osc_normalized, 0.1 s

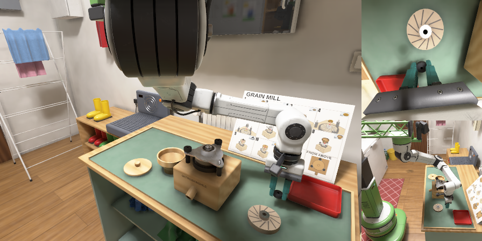R 711 -129 67, 0 0 -100, -10 99 0, 24. Camera 149 -194 516, 73 57 -38, 61 -79 -3

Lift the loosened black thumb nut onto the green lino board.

[0.012, -0.023, -0.053, -0.004, -0.003, -0.034, 0.70]
